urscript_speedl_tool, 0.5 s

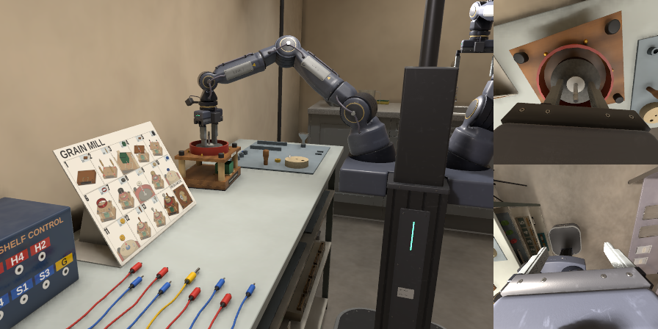R 878 75 1611, 0 100 0, 94 0 -35, 110. L -140 322 1491, 0 100 0, 59 0 81, 48. Base. Camera 474, 0 27 96, 100 0 0

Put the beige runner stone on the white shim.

speedl(in_tool([0.000, 0.000, 0.000, 0.00, 0.00, 0.00]), a=5) # right
rq_move(0) # right
speedl(in_tool([-0.008, 0.014, -0.101, 0.00, 0.00, -0.01]), a=5) # left
rq_move(52) # left
set_base([0.000, 0.000, 0.000])
